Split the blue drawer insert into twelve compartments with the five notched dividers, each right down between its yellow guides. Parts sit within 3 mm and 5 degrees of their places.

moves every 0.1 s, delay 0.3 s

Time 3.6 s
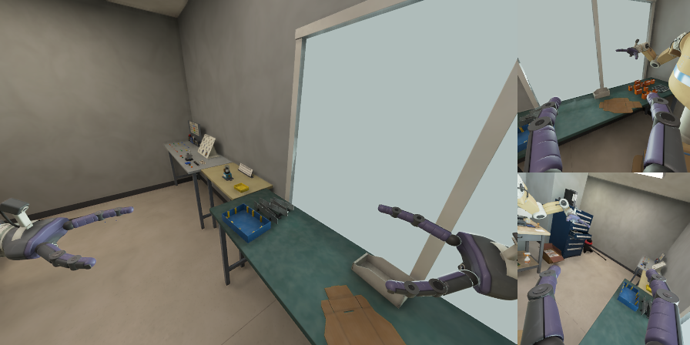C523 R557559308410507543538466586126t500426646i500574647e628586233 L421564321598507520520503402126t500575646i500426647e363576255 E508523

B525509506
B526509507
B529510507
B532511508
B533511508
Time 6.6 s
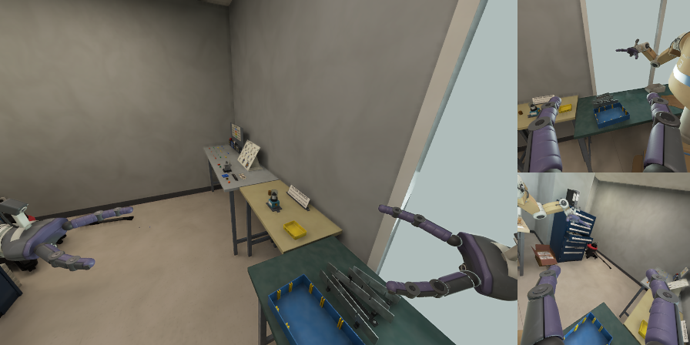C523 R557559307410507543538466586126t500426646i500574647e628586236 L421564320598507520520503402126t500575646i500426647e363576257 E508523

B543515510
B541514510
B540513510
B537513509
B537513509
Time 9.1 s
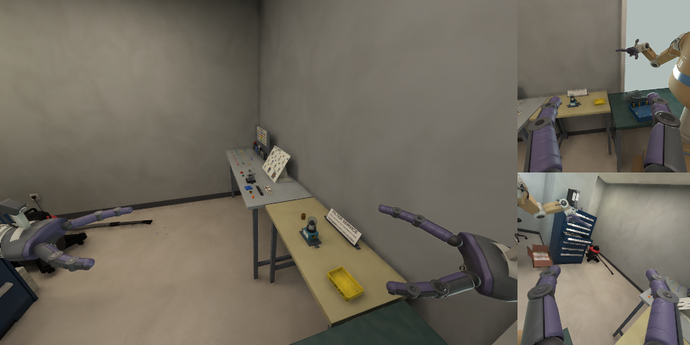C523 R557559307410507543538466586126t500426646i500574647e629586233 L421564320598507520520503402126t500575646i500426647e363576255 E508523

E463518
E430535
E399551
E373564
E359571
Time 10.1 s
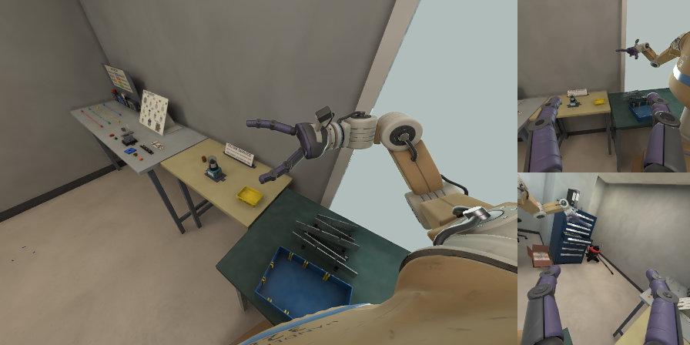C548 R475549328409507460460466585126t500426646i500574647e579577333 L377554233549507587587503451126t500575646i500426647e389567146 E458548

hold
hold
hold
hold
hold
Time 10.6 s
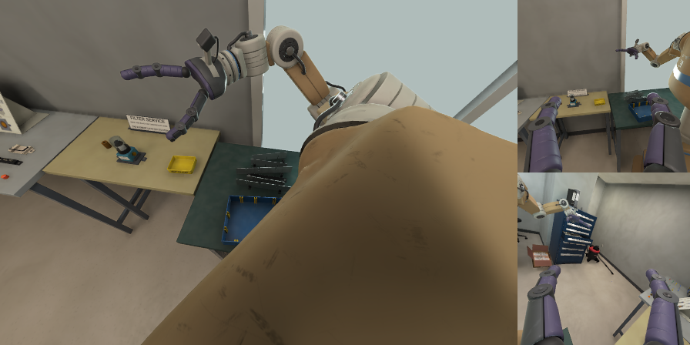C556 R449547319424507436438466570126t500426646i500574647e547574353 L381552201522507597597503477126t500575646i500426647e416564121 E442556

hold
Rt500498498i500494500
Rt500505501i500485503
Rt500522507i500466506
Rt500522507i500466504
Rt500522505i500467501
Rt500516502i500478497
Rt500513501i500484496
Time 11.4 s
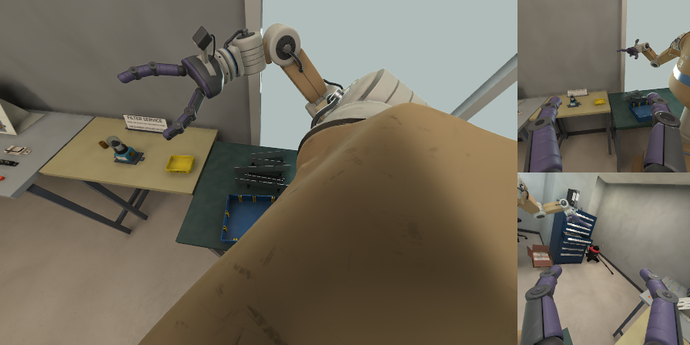C556 R448547319424507435437466570088t500442651i500546652e546574354 L381552200522507597597503478126t500575646i500426647e417564121 E442556

Rt500511500i500490496
Rt500509499
Rt500509498
Rt500509497
Rt500509497
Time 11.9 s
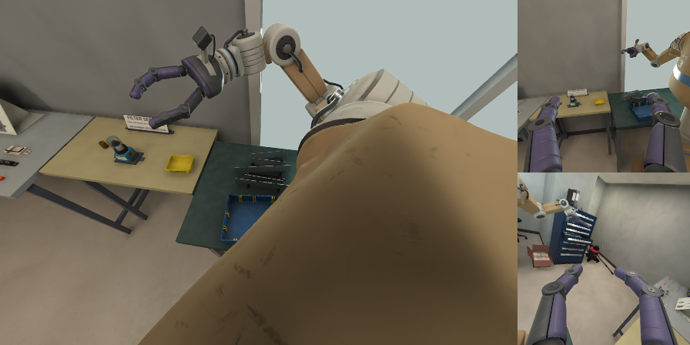C556 R448547319424507435437466570044t500461653i500521648e546574354 L381552200522507597597503478126t500575646i500426647e417564121 E442556

Rt500509496
Rt500509496
R503498500t500506497
hold
hold
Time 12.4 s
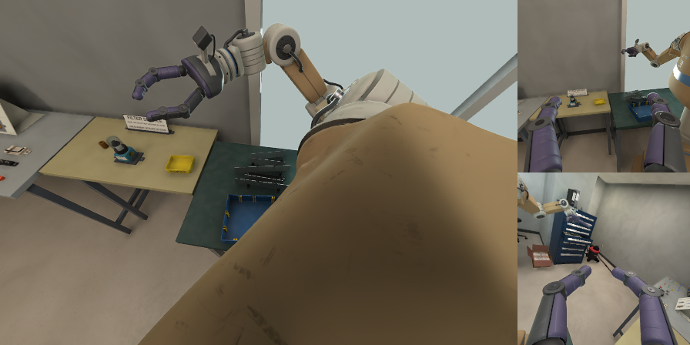C556 R448547319424507435437466570028t500476648i500520647e546574354 L381552200522507597597503478126t500575646i500426647e417564121 E442556

hold
R502499499
R501501499501499501500
R498504498503499501500
R495508496505498502500
R493512494507496503500
R491517492510495503500
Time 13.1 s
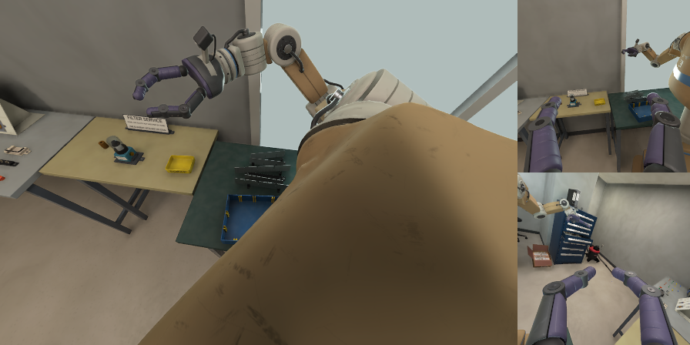C556 R448547319424507435437465569024t500480646i500520647e546574354 L381552200522507597597503478126t500575646i500426647e417564121 E442556

R489522490513494504500
R488527489515492505500
R489532487516491505500e484495504
R490537485518489506500e483493505
R492541485521487506500e481492505
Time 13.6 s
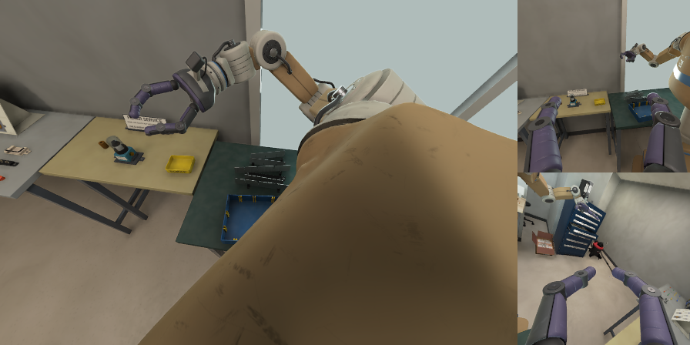C556 R443557315430515430434449555024t500480646i500520647e539573355 L381552200522507597597503478126t500575646i500426647e417564121 E442556

R495547486523485507500e479490505
R499552488524483507500e479489504
R504555491526481507500e479488504
R510559495528478508500e478487504
R516559502527476507500e479486503
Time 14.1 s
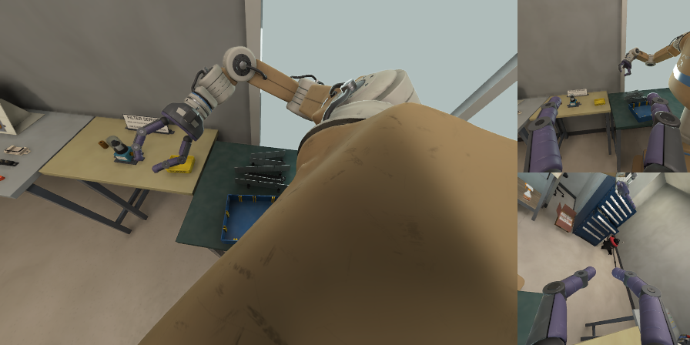C556 R438581307445535424433428515024t500480646i500520647e529569357 L381552200522507597597503478126t500575646i500426647e417564121 E442556

R521560510527474506500e479483503
R528558517526472504500e479482503
R535556521524473499500e479484501
R542553524521477492500e480487499
R546547530520479489500e480485499
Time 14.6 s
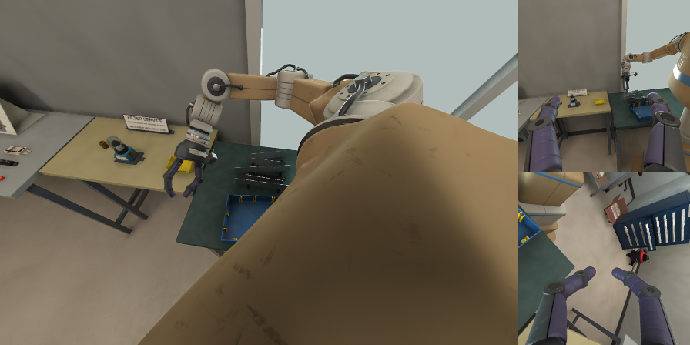C556 R446615308472566430451428451024t500480646i500520647e519561359 L381552200522507597597503478126t500575646i500426647e417564121 E442556

R548539537519479488500e480486498
R547530543519481487500e482487497
R547521548518482487500e483487497
R544512550516483488500e485486498
R541505551514484488500e487485497
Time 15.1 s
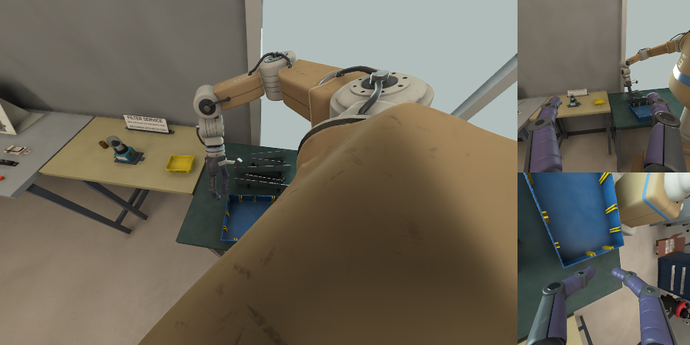C556 R470642326510589456473460412024t500480646i500520647e510554359 L381552200522507597597503478126t500575646i500426647e417564121 E442556

R537499548513487488500e488489497
R531494543512489489500e489492497
R527491538510490490500e491493497
R522490531508492492500e492491497
R516492523506495494500
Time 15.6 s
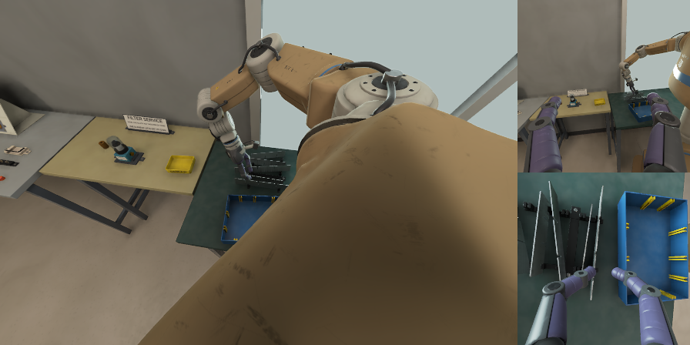C556 R494646356541591490496490401024t500480646i500520647e505547358 L381551200522507597597503478126t500575646i500426647e417564121 E442556

R511494515504497496500
R507496507502498498500
hold
hold
hold
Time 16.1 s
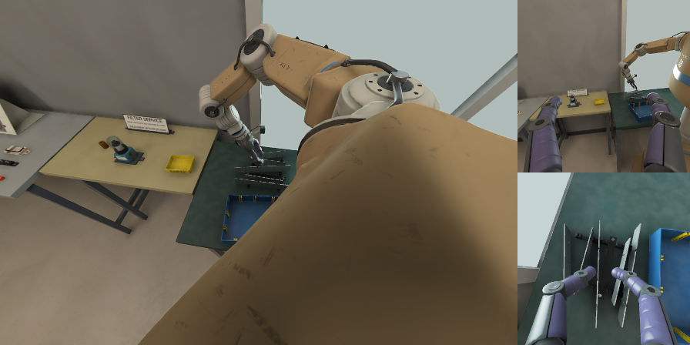C556 R502642368550587502505500400024t500480646i500520647e503544358 L381552200522507597597503478126t500575646i500426647e417564121 E442556

hold
R502508501
R502518503
R503525504
R503529503
R503527502
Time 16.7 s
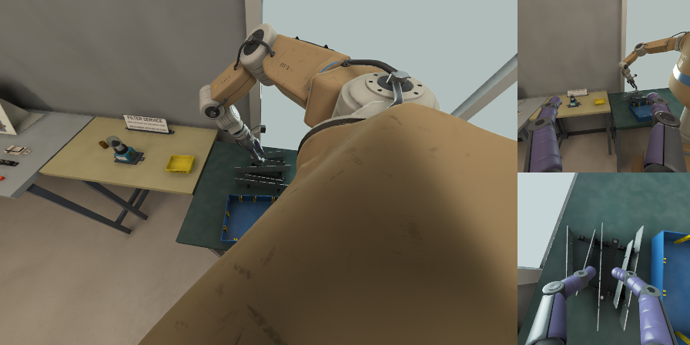C556 R502645368550586503505500400024t500480646i500520647e502547357 L381552200522507597597503478126t500575646i500426647e417564121 E442556

R502520502
R502514501
R501508500
R501504500
hold
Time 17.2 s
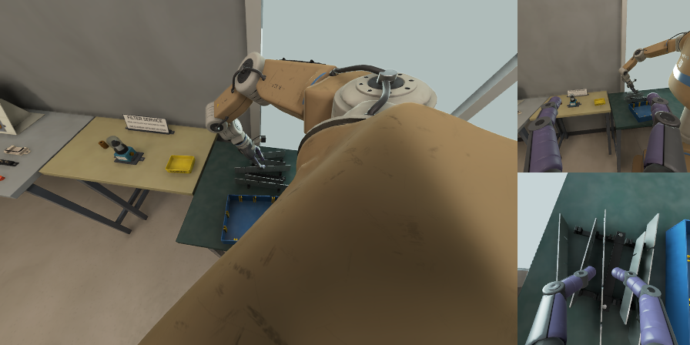C556 R503659370550586503505500400024t500480646i500520647e499557352 L381552200522507597597503478126t500575646i500426647e417564121 E442556

hold
hold
R502504500500501500500t500505500i500494500
R502510500
R502511499t500505500i500494500
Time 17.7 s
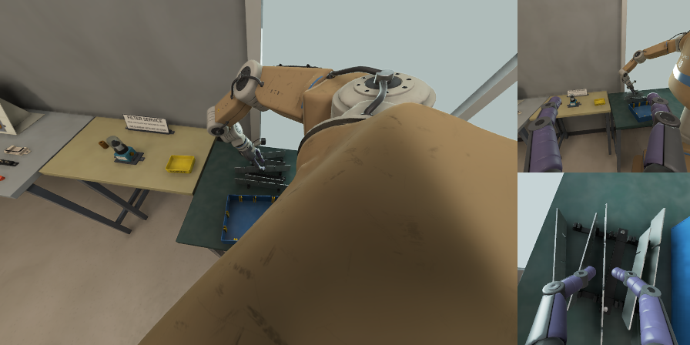C556 R503660370550586503506500400024t500480646i500520647e498558352 L381552200522507597597503478126t500575646i500426647e417564121 E442556

R501509499t500505500i500494500
Rt500505500i500494500
Rt500505500i500494500
R502499500t500506500i500494500
Rt500505500i500494500
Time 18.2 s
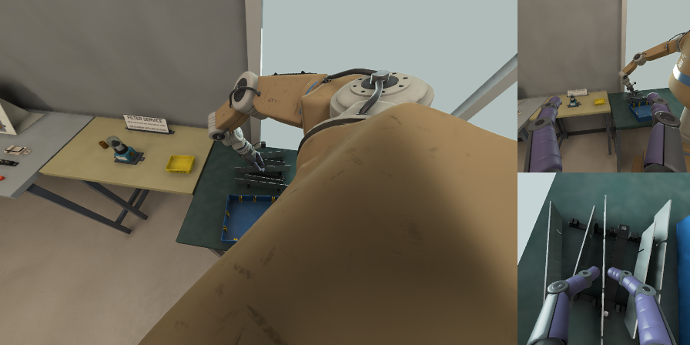C556 R503665370550586502505500400006t500488646i500511647e496563348 L381552200522507597597503478126t500575646i500426647e417564121 E442556

Rt500503499i500495498
R502497500t500510494i500484491
R502489500t500518490i500472483
R502478500t500522486i500468478
R502467499t500521487i500469479
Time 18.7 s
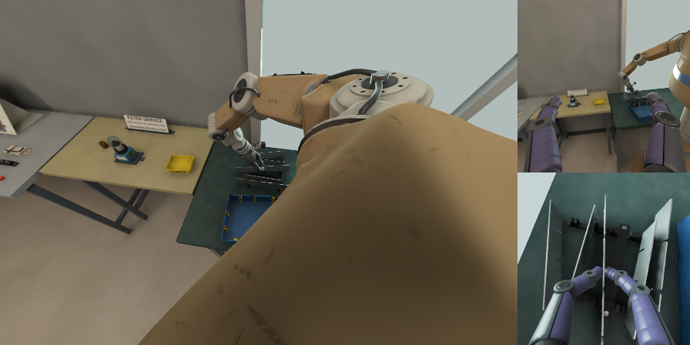C556 R503665370550586502505500400000t500492646i500507647e497563349 L381552200522507597597503478126t500575646i500426647e417564121 E442556

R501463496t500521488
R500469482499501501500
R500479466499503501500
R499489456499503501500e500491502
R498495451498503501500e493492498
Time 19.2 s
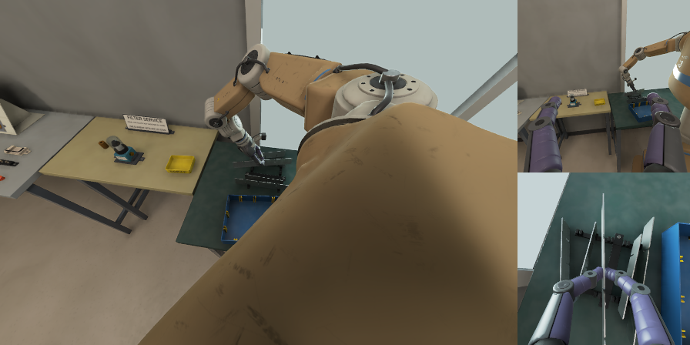C556 R502650366549587502504500400000t500494645i500506646e503550357 L381552200522507597597503478126t500575646i500426647e417564121 E442556

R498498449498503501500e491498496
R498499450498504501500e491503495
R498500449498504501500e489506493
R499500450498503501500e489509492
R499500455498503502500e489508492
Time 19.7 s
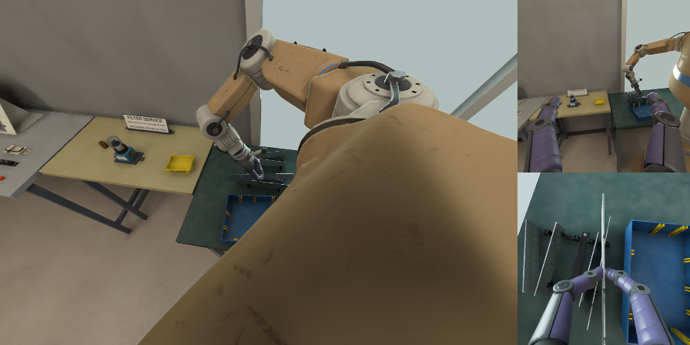C556 R501647341547588498499499400000t500494645i500506646e501547357 L381552200522507597597503478126t500575646i500426647e417564121 E442556

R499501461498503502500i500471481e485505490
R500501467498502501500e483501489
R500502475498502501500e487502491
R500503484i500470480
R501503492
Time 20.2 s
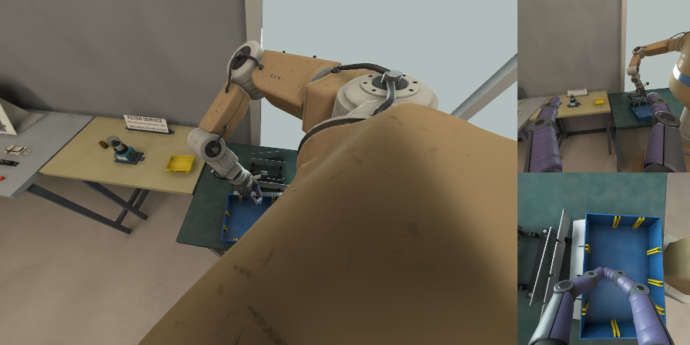C556 R499648316544589494494496400000t500495644i500505646e494550352 L381552200522507597597503478126t500575646i500426647e417564121 E442556

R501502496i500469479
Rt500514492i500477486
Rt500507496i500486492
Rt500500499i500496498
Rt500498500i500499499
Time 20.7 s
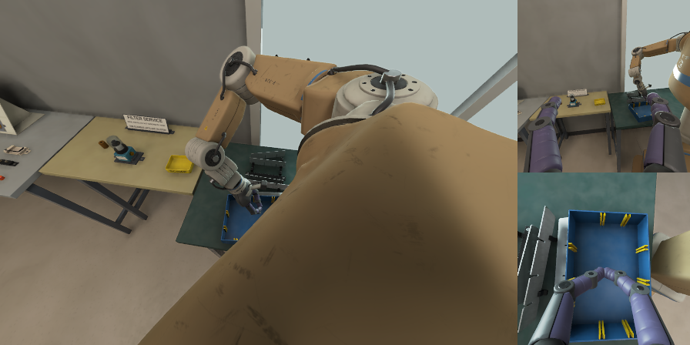C556 R499649312544589493493495400000t500494645i500505646e492551350 L381551200522507597597503478126t500575646i500426647e417564121 E442556

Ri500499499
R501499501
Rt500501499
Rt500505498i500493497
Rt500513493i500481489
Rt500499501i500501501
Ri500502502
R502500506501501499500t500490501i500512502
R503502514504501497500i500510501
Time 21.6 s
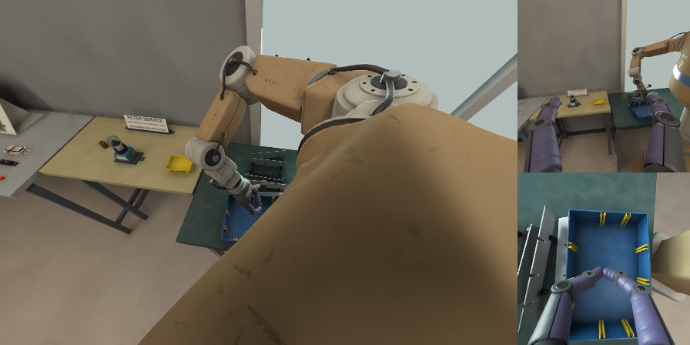C556 R499649312544589493493495400000t500493644i500505645e492551350 L381551200522507597597503478126t500575646i500426647e417564121 E442556

R504504524506502495500t500494500i500507500
R505506533508502493500
R506507540510503491500t500501501
R506507543511504490500
R506507541511504491500i500499500
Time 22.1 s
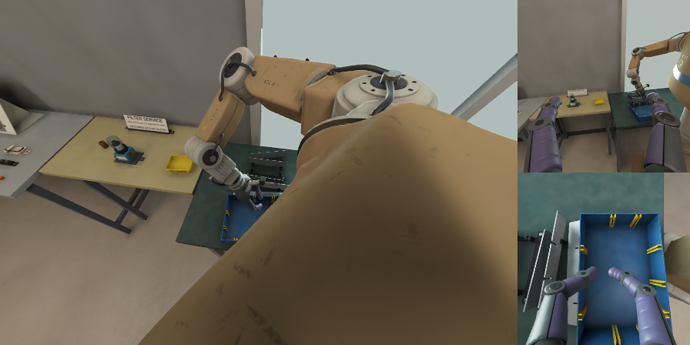C556 R500651323551586499490504401015t500484645i500515647e491552349 L381551200522507597597503478126t500575646i500426647e417564121 E442556

R506507537510503492500t500501500
R504508530508502494500
R503510522506502495500t500501500i500499500
R503509514504501497500t500501500
R503508507
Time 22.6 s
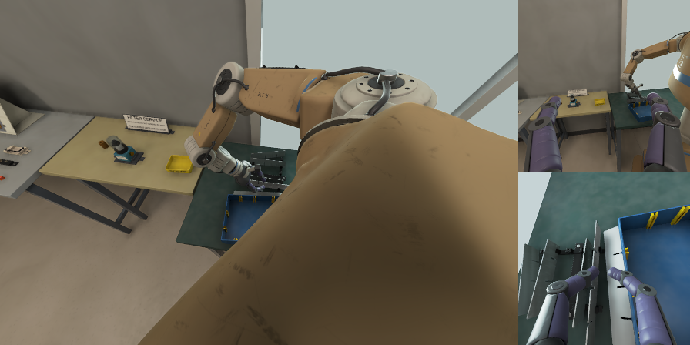C556 R503655344564576509485523404013t500485646i500514647e487558343 L381551200522507597597503478126t500575646i500426647e417564121 E442556

R502506502501500500500
hold
hold
hold
hold
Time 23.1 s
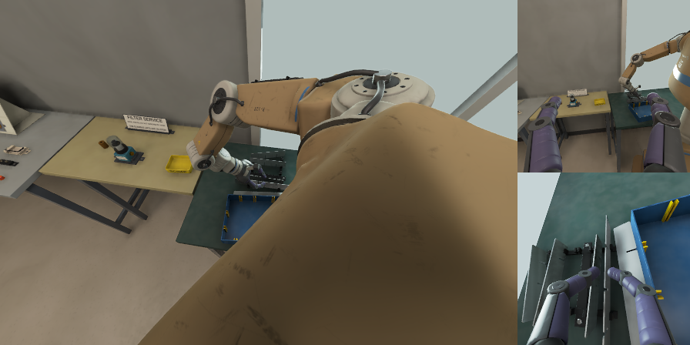C556 R503659348567573511485528405011t500486646i500514647e485563339 L381551200522507597597503478126t500575646i500426647e417564121 E442556

R503503500
R503506500
R503507500
R502506501
R502506500
R502506500
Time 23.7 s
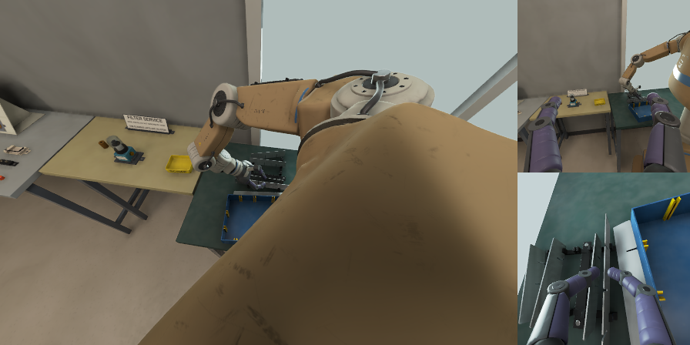C556 R503661347567574511485527405011t500486646i500514647e485565338 L381551200522507597597503478126t500575646i500426647e417564121 E442556

R501505500
R501504500
hold
hold
hold
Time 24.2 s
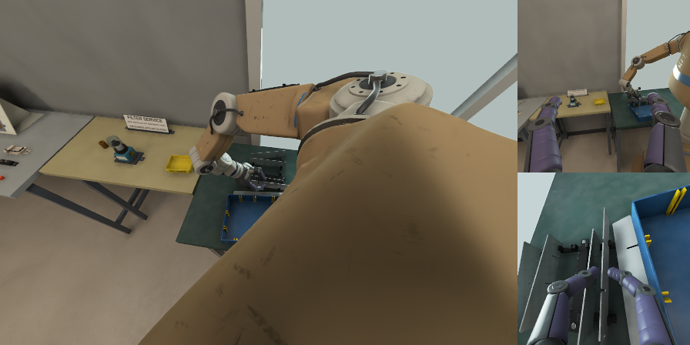C556 R503665348567573511485527405011t500486646i500514647e485568335 L381551200522507597597503478126t500575646i500426647e417564121 E442556

Rt500505500i500494500
hold
Rt500505500i500494500
Rt500505500i500494500
Rt500504498i500494497
Rt500512494i500481490
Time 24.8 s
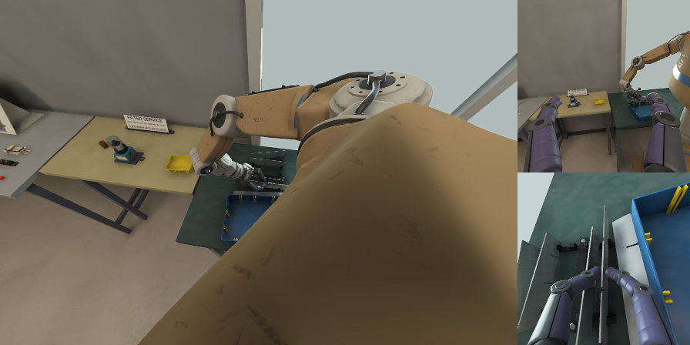C556 R503665348567574511485527405002t500491646i500509647e485568335 L381551200522507597597503478126t500575646i500426647e417564121 E442556

Rt500519488i500471481
Rt500522487i500468479
R502493500
R502483500
R502471500
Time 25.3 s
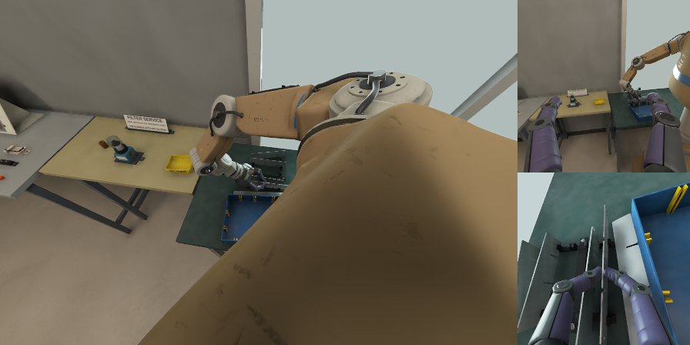C556 R503665348567574511485527405000t500493645i500506646e485568335 L381551200522507597597503478126t500575646i500426647e417564121 E442556

R502462499e502467518
R501464488498500500500e498467512
R498474470496499501500e495475504
R497486456494498502500e493488498
R497494451493497502500e491494492
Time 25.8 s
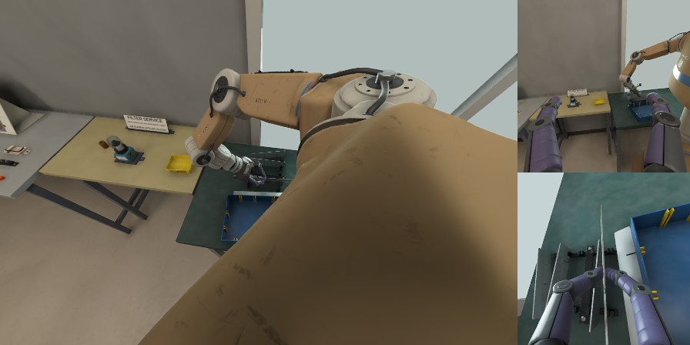C556 R503651345566574510485527405000t500494645i500506646e486555344 L381552200522507597597503478126t500575646i500426647e417564121 E442556

R497497448493497502500e486497486
R497499449493498502500e487501485
R497500451493498503500e490505487
R497500455493498503500e491507487
R498500461493499502500e491506487
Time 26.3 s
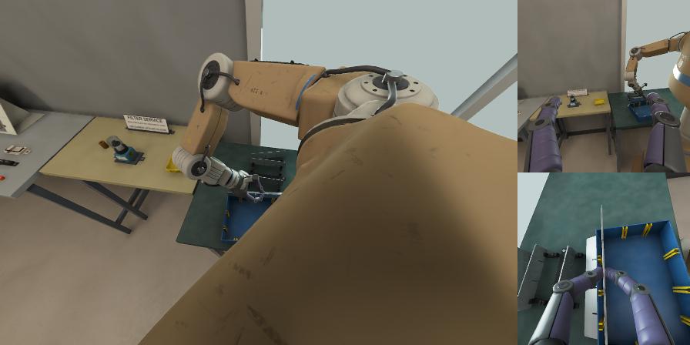C556 R501647319562578505489515402000t500494645i500506646e480551339 L381552200522507597597503478126t500575646i500426647e417564121 E442556

R499501469495499501500e493506488
R499503478497499501500
R500504486498500501500
R501502494
R501500498499500500500
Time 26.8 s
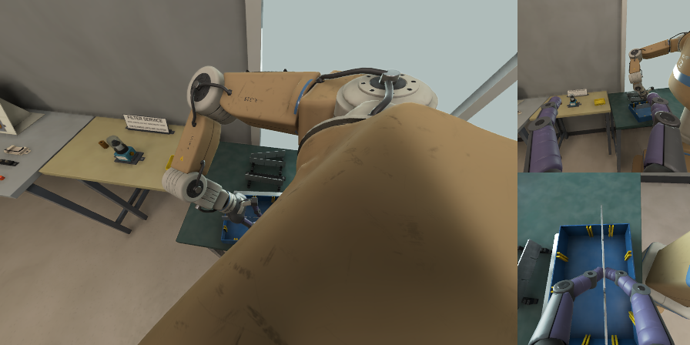C556 R499648300560580500492506400000t500494645i500506646e476555333 L381551201522507597597503478126t500575646i500426647e417564121 E442556

R501500500499500500500
hold
R502499501
R502498500499501501500
R502498500496502501500
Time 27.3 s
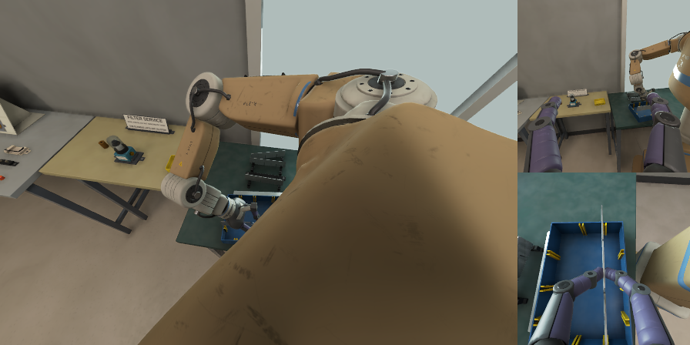C556 R498649298559580498492504400000t500494645i500506646e476556332 L381551201522507597597503478126t500575646i500426647e417564121 E442556

R502500500496502501500
R502504501498502500500
R502506500
R502507500
R503506500
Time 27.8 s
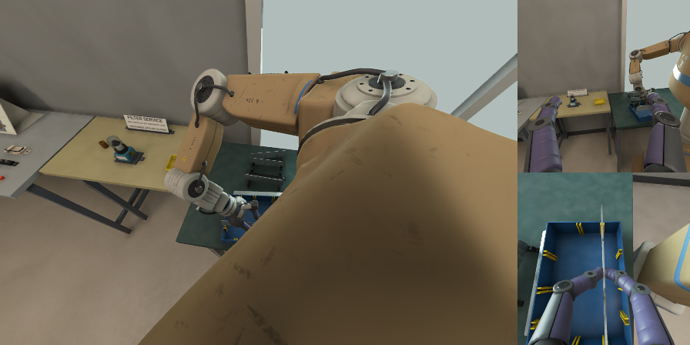C556 R499650298559581493489500401000t500494645i500506646e478556335 L381551201522507597597503478126t500575646i500426647e417564121 E442556

R504506500
R504507500
R503510500500499500500
R502514501500499498500t500519489
R501517501500500496500
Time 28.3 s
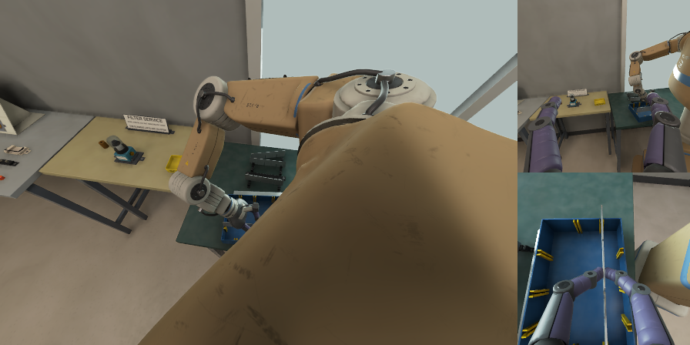C556 R499654297559581493489500401000t500494645i500506646e479559334 L381551201522507597597503478126t500575646i500426647e417564121 E442556

R500518500500500496500
R500517501500500498500
R500514501500500499500
R500510501
R501505501
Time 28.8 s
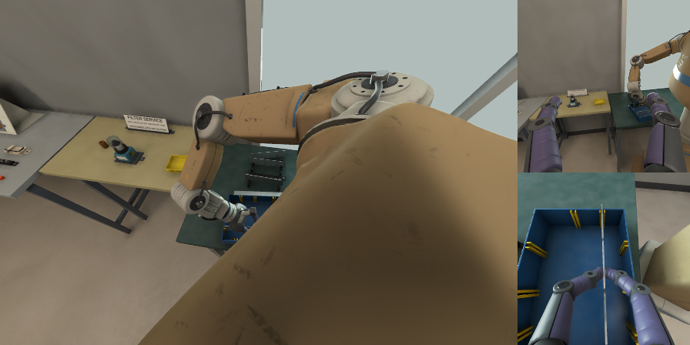C556 R499663297563577493489500401000t500494645i500506646e477566327 L381551201522507597597503478126t500575646i500426647e417564121 E442556

hold
hold
hold
Rt500517491i500471482
Rt500508496i500486493
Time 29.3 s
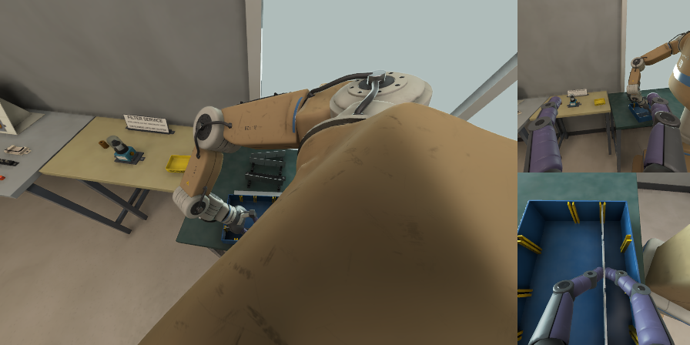C556 R499666297564577493490500401000t500494645i500506646e477568325 L381551201522507597597503478126t500575646i500426647e417564122 E442556

R502499501t500499500i500501500
R502497501t500497500i500502500
R501488501t500496500i500504500
R501478501500501500500
R498475505500505502500
R494477510500510503500t500498501i500502500
R490486515501514503500t500498501i500502500
R489495517501517504500t500497501
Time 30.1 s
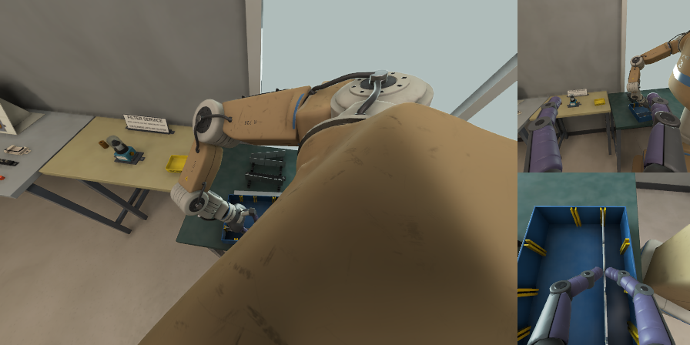C556 R498660298563577492488500401005t500490645i500511646e478563330 L381551201522507597597503478126t500575646i500426647e417564121 E442556

R488498518501518505500e514492521
R488499518502518505500e515491519
R488500518502518505500
R488500517502517505500
R488499518503518504500
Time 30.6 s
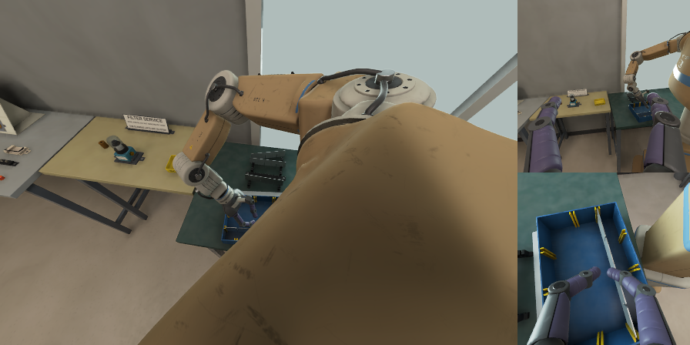C556 R491656307551583476457500410010t500487646i500513646e486557343 L381552200522507597597503478126t500575646i500426647e417564121 E442556

R489499518503518504500
R488499517503518504500
R488499517504517504500
R489500517504517504500
R489500517504518504500
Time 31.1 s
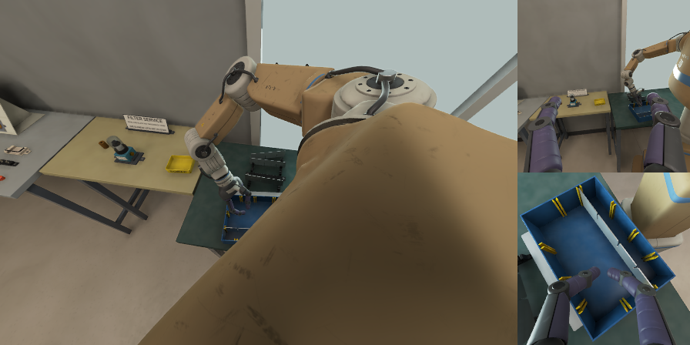C556 R483656316535587466430500429010t500487646i500513646e496555351 L381552200522507597597503478126t500575646i500426647e417564121 E442556

R489499517504518503500
R488499517505518503500
R488500516505517502500
R488499516505517502500
R488499517505518502500
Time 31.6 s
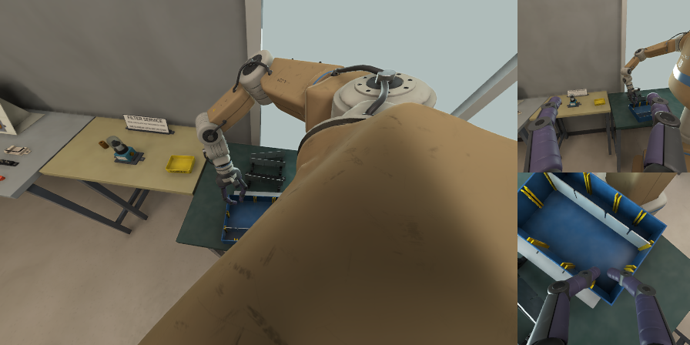C556 R476656324519591464411500453010t500487646i500513646e504555356 L381552200522507597597503478126t500575646i500426647e417564121 E442556

R488499517505518502500
R489499515504516501500
R491500513504514501500
R492500511504512501500e499499500
R494499509503510500500e498497500
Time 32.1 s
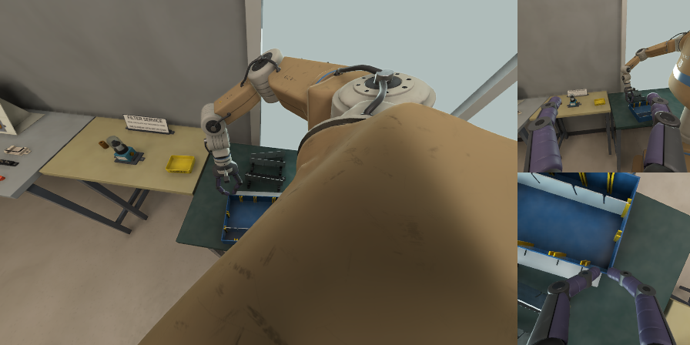C556 R468656333505595469401500485010t500487646i500513646e508555358 L381552200522507597597503478126t500575646i500426647e417564121 E442556

R496499506502507500500
R498499504502504500500
hold
R501499500500500501500
hold
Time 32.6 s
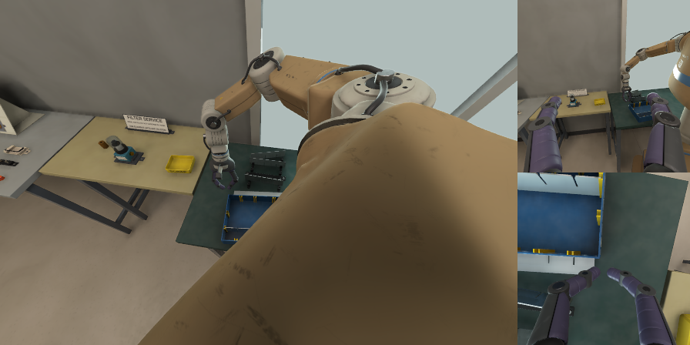C556 R464656338500596474400501504010t500487646i500513646e508554358 L381551200522507597597503478126t500575646i500426647e417564121 E442556

hold
R501508500500500501500
R500517501500500502500
R500524500500500503500
R500527500500500504500
